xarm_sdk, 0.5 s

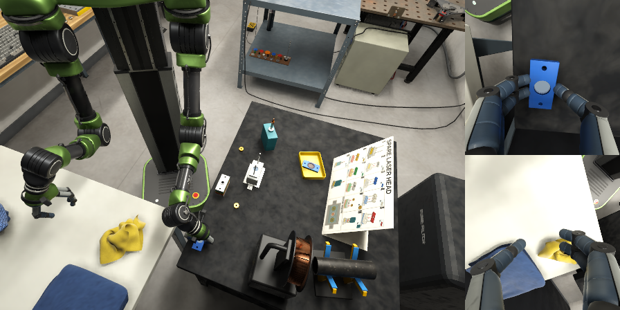R 481 -303 208, 0 0 -100, -62 79 0, 53, tips 0 -35 145, 12 34 147, -12 34 147. L 612 166 17, 0 0 -100, 46 89 0, 34, tips 0 25 145, 12 -26 146, -12 -26 146. Base. Camera 897 217 1054, -55 12 -83, 16 99 4
right.set_servo_cartesian([481.4, -303.0, 208.4, -180.0, -0.2, -141.8])
right.set_gripper_position(355)
right.move_thumb(0.0, -35.4, 145.4)
right.move_index(11.5, 34.3, 146.6)
right.move_middle(-11.5, 34.3, 146.7)
left.set_servo_cartesian([612.3, 166.0, 16.8, -179.7, 0.0, 152.4])
left.set_gripper_position(231)
left.move_thumb(0.0, 25.5, 144.6)
left.move_index(11.5, -25.9, 146.3)
left.move_middle(-11.5, -25.9, 146.3)
base.move(0.0, 0.0, 0.0)

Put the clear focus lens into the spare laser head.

right.set_servo_cartesian([481.3, -302.7, 208.6, -180.0, -0.2, -141.8])
right.move_thumb(0.0, -35.7, 145.4)
right.move_index(11.5, 34.6, 146.6)
right.move_middle(-11.5, 34.7, 146.8)
left.set_servo_cartesian([612.4, 166.1, 68.9, -179.9, 0.0, 152.4])
left.set_gripper_position(130)
left.move_thumb(0.0, 7.6, 138.6)
left.move_index(11.5, -10.2, 141.5)
left.move_middle(-11.5, -10.2, 141.5)
